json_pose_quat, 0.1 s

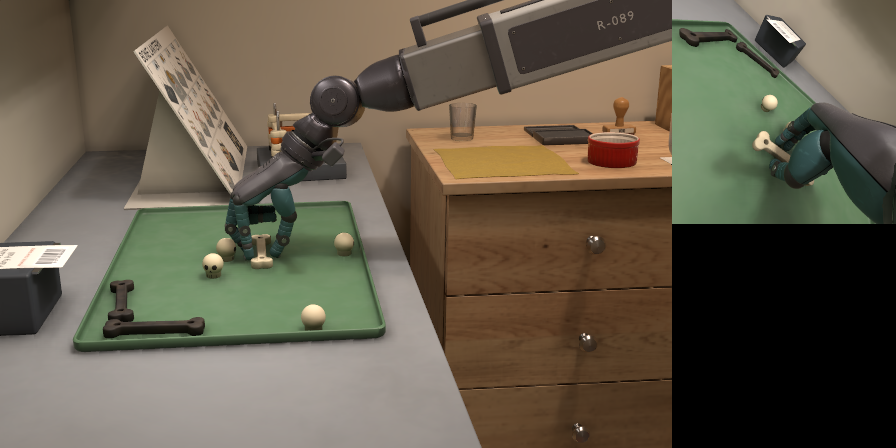R 659 226 20, 1 1 -100, 88 48 1, 22, tips 15 29 122, 23 66 123, 6 66 123, -9 31 78, -18 32 70. Base. Camera 110 1231 431, 38 -87 -31, -92 -39 -2
{"arm": {"position": [0.659, 0.226, 0.020], "rotation": [0.001, -0.510, -0.860, -0.007], "gripper": 0.022, "thumb": [0.015, 0.029, 0.122], "index": [0.023, 0.066, 0.123], "middle": [0.006, 0.066, 0.123], "ring": [-0.009, 0.031, 0.078], "little": [-0.018, 0.032, 0.070]}, "base": [0.000, 0.000, 0.000]}

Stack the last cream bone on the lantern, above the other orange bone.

{"arm": {"position": [0.659, 0.226, 0.019], "gripper": 0.014, "thumb": [0.015, 0.034, 0.122], "index": [0.023, 0.059, 0.122], "middle": [0.006, 0.062, 0.123], "ring": [-0.009, 0.032, 0.077], "little": [-0.018, 0.032, 0.071]}}
